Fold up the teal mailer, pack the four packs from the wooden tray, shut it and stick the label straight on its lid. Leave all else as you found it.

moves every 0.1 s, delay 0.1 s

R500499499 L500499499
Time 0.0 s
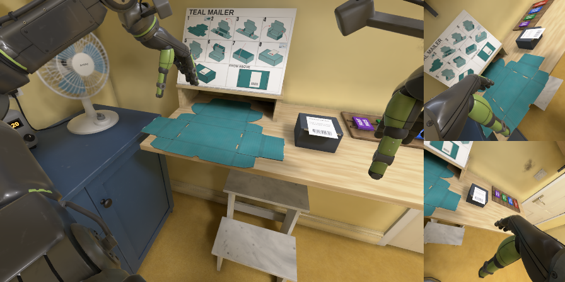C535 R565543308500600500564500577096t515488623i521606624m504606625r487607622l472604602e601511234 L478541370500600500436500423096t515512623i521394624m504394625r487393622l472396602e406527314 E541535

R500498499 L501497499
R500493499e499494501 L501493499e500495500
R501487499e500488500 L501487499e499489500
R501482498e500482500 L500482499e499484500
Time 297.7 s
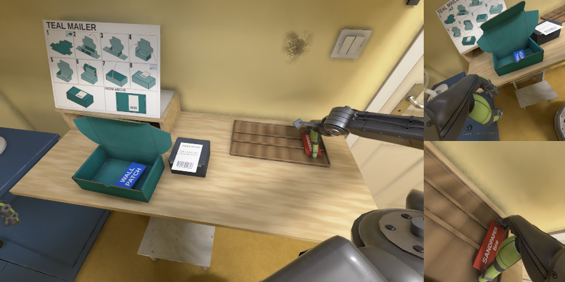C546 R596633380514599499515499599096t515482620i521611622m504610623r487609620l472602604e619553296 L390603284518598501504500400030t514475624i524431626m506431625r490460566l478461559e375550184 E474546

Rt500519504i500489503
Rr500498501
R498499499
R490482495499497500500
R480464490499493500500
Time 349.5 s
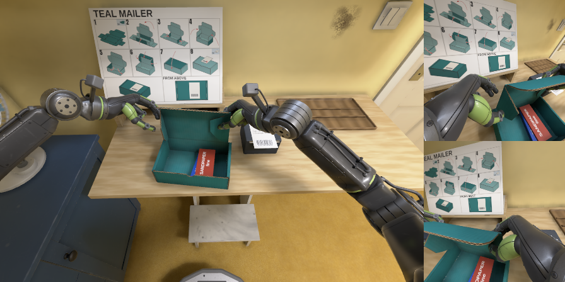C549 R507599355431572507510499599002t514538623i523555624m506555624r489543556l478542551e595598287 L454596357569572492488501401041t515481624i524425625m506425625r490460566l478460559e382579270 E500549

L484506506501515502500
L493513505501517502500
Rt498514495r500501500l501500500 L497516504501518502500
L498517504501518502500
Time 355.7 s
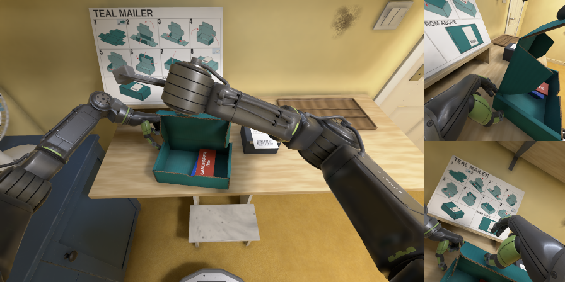C549 R480577352479592533510469595049t515515624i524580625m506579625r490540566l479539560e557572313 L459623359546577455431499428041t515481624i524425625m506425625r490460566l478460559e404587290 E500549

R498519475491500501500e504490502
R498520476492500500500e505490502
R499523479493500500500t500497500e506489502
R500526482494500501500e506493501
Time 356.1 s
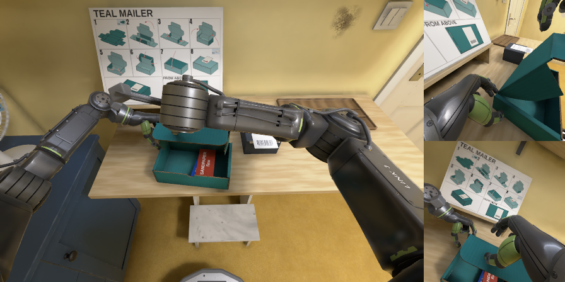C549 R478585341478595521510481598048t515516624i524580625m506579625r490540566l479539560e559567314 L458623359546577455431500428041t515481624i524425625m506425625r490460566l478460559e404587290 E500549

R500528487496500501500t500496500e504504499
R500529491498499500500e502513497
R501530499e503516496 L501499499
R502527507500500500500t500501500e503515496
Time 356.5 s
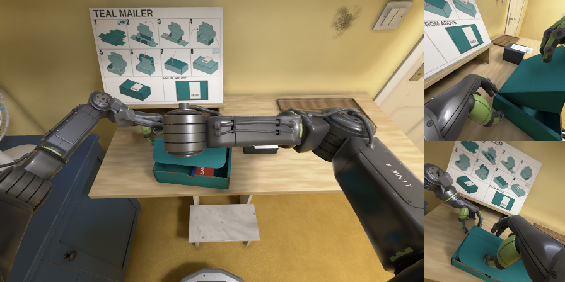C549 R478596335477596515510487599052t515512624i524580625m506579625r490540566l479539560e561567314 L458623359546577455431500428041t515481624i524425625m506425625r490460566l478460559e404587290 E500549

R502517507t499503500e503509498
Rt499507500 Li500502501
Rt500509500
Rt500511500 Li500503500
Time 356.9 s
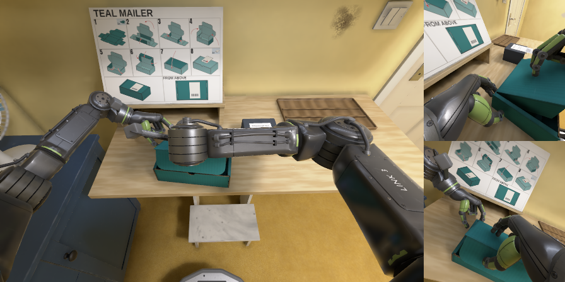C549 R478605337477596514510488599058t515507624i524580625m506579625r490540566l479539560e562571313 L458623359546577455431500428041t515481624i524424625m506425625r490460566l478460559e404587291 E500549

Rt500512500 Li500503500
Rt500513499 Li500504500
Rt501512499
Rt501512499 L501500498500501500500
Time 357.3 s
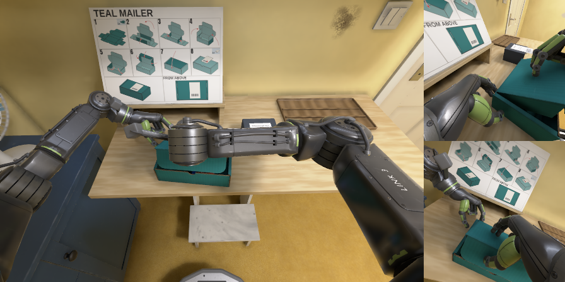C549 R478605337477596513510488599054t514510624i524580625m506579625r490540566l479539560e562571313 L458623359547577456431500427041t515481624i523424626m506425625r490460566l478460559e404587291 E500549

hold
Rt501510500 Li500504499
Rt501510500
Li500505499
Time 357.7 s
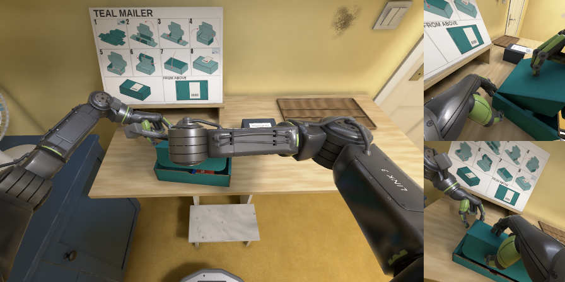C549 R478605337477596514510488599050t514514624i524580625m506579625r490540566l479539560e562571313 L458623359547577456431500428041t515481624i523425626m506425625r490460566l478460559e404587291 E500549

Rt502509500
hold
Rt502507499 Li501505499
Rt502506499
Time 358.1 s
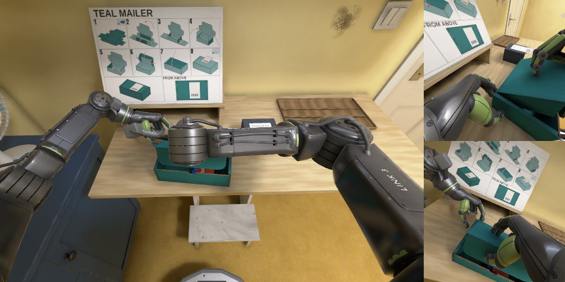C549 R478605337477596514510488599048t514516625i524580625m506579625r490540566l479539560e562571313 L458623359547577456431500428041t515481624i523425625m506425625r490460566l478460559e404587291 E500549

hold
R501500503
R502502505501500500500t502505500
R502503506501499500500
R502503507 Li500505500
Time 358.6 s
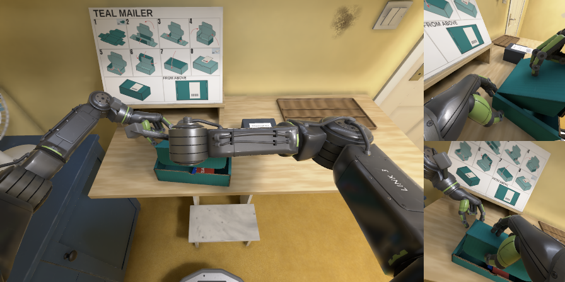C549 R478606337477596513509488599049t515515624i524580625m506579625r490540566l479539560e563571313 L458623359547577456431500428041t515481624i524425625m506425625r490460566l478460559e404587291 E500549

R502503504503500500500 Li499505500
R501503501505500500500
R501503500506501500500
R501502500506501500500t502510500
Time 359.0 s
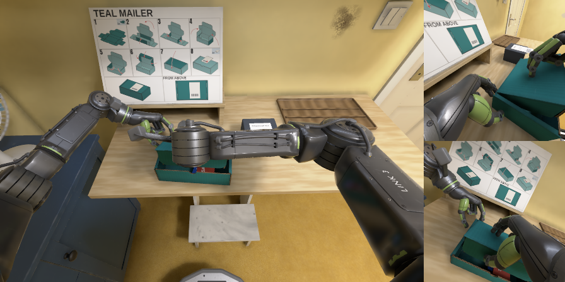C549 R478607338477596516508486599053t515512624i524580625m506579625r490540566l479539560e564572312 L458623359547577456431500427041t515481624i523425625m506425625r490460566l478460559e404587291 E500549

Rt502511500
hold
hold
R501502500505500499500t502512499
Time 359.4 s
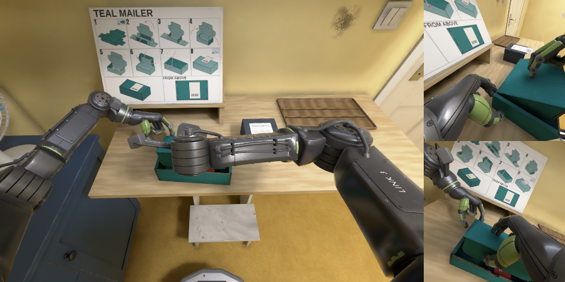C549 R479608338477595520508482598052t515512625i524580625m506579625r490540566l479539560e563573312 L458623359547577456431500427041t515481624i523425625m506425625r490460566l478460559e404587291 E500549

R501504499509499499500 Li501505499
R500504498510499500500t502512499 L502500496
R501503498510499500500
R501502499t503512499 Li501506500
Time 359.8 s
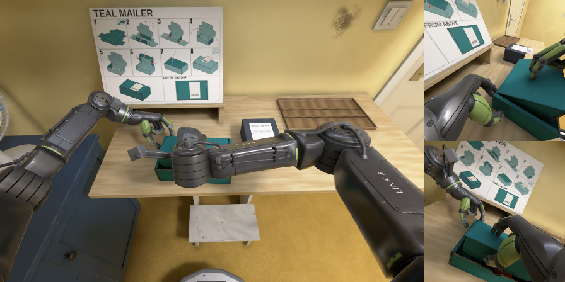C549 R479610337478593528506473596051t515513625i524580625m506579625r490540566l479539560e563574312 L458623359547577456431500427041t515481624i523425625m506425625r490460566l478460559e404587291 E500549

hold
R501498502502501500500
hold
Rt502510499
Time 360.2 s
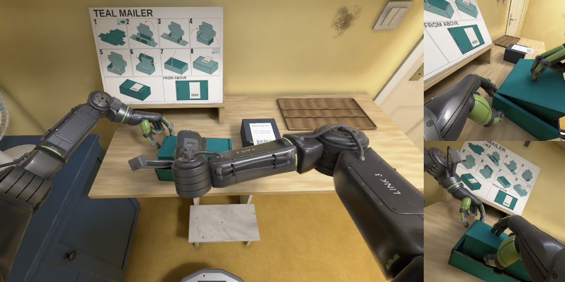C549 R479611336478592532505468595050t515515624i524580625m506579625r490540566l479539560e563575311 L458623359547577456431500427041t515481624i524425626m506425625r490460566l478460559e404587291 E500549

R500499503t502504500i500506501m500506501 Li501506499
R500501502502502496500t502494500i500513500m500513500
R499503501502503493500t502492501e487494503
R499502499498502496500t502493501
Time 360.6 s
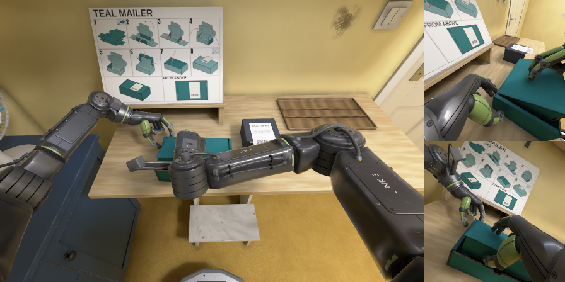C549 R478612336482593533505467594064t516509624i524589626m506588625r490540566l479539560e562575312 L458623359547577456431500427039t515481624i524428625m506425625r490460566l478460559e404587290 E500549

R500499498494501499500t501496500
R501499497493500500500t500498500 Li500502500
R501500495494500501500 Li499500500
R500500494495500501500t499499500 Li499498500
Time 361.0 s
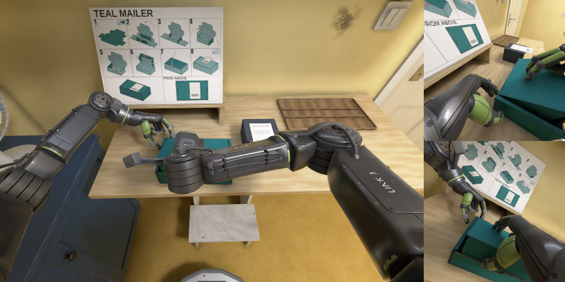C549 R478613335484596525506475597075t517502625i524592625m506592625r490540566l479539560e560574312 L458623359546576455431500428038t515481624i524431625m506425625r490460566l478460559e404587290 E500549

R500501495495500500500 Li500497500
Rt499500500m500497501 Li500497500
Li500497500
Rm500494501
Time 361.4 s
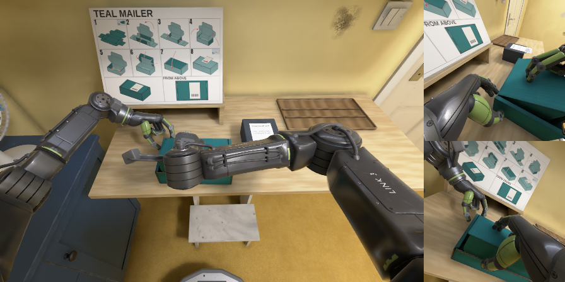C549 R478613334484597521506480598078t516502625i524592625m506596625r490540566l479539560e560575312 L458623359546577455431500428040t515481624i524427625m506425625r490460566l478460559e404587290 E500549

hold
Rm500493501
R500503497496500501500m500492501
R500504496493500501500
R501505497492499501500m500492500
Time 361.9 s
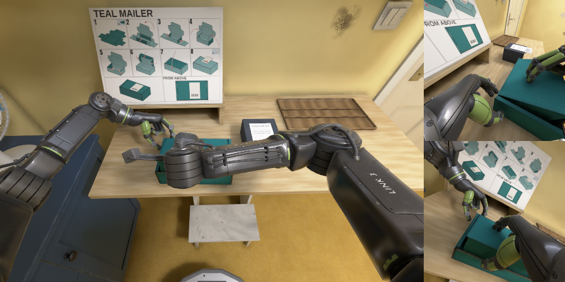C549 R478613334484597518507483598077t516501625i524592625m506595625r490540566l479539560e560575312 L458623359546576455431500428040t515481624i524426625m506425625r490460566l478460559e404587290 E500549

R501505497492499501500
R501505497494500501500m500493500
R501505497496500500500
R500504498
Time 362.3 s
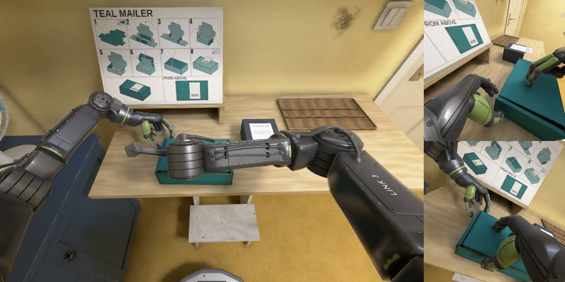C549 R478615333483598509506492599075t516501625i524592625m507591625r490540566l479539560e561576311 L458623359546577455431500428040t515481624i524426625m506425625r490460566l478460559e404587290 E500549

R500503498
R501502498m500498500
Rm500499500
Rm499500500
